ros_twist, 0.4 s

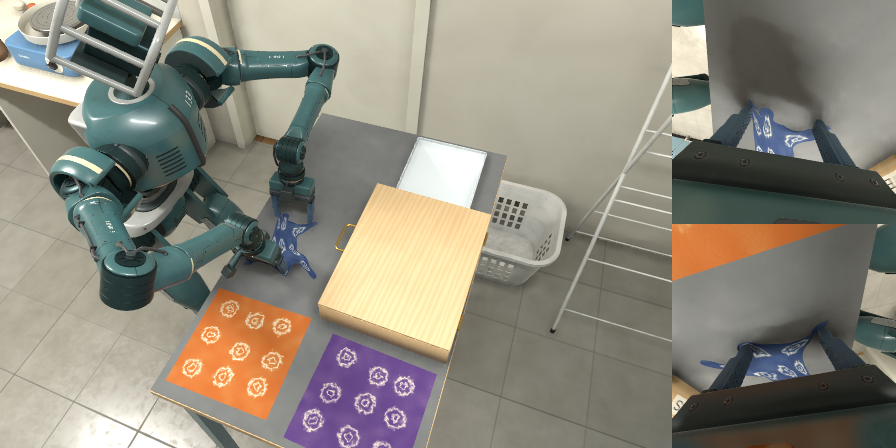R 343 -97 15, 0 22 -98, -100 0 0, 92. L 342 71 14, 1 -19 -98, 99 11 -1, 84. Base. Camera 827 -661 1091, -27 55 -79, 92 38 -5

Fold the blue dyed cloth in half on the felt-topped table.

right_twist: {linear: {x: -0.005, y: -0.007, z: 0.000}, angular: {x: 0.00, y: 0.01, z: 0.09}}
right_gripper: {position: 0.095}
left_twist: {linear: {x: -0.007, y: 0.003, z: 0.000}, angular: {x: 0.00, y: 0.00, z: -0.04}}
left_gripper: {position: 0.090}
cmd_vel: {linear: {x: 0.000, y: 0.000}, angular: {z: 0.000}}
